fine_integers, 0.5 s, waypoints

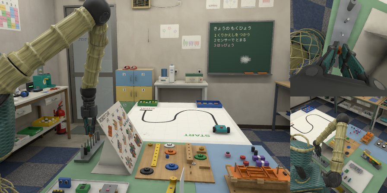R 563 -57 863, 0 0 -100, 68 -73 0, 13. Base. Camera -64 -1298 1309, 63 76 -18, 77 -64 -1
56318,-5748,86300,-29194,-11559,19,1254,0,0,0

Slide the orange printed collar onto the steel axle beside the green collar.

56338,-5778,85508,-29201,-11557,11,0,7,8,-1
